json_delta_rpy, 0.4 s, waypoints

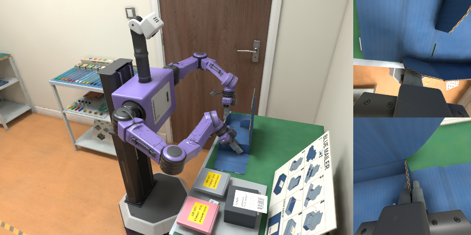R 526 -2 803, 67 5 -74, 6 -100 0, 7. L 398 247 811, 1 -26 -97, 6 -96 26, 0. Base. Camera 674 -981 1641, -36 75 -55, 92 39 -7

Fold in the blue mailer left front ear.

{"right": {"position": {"x": 1.5, "y": -0.4, "z": -9.0}, "rotation": {"roll": -0.1, "pitch": -0.4, "yaw": -0.4}, "grip": 0.00}, "left": {"position": {"x": 57.0, "y": -29.5, "z": -2.0}, "rotation": {"roll": 0.1, "pitch": -0.1, "yaw": 0.0}}}
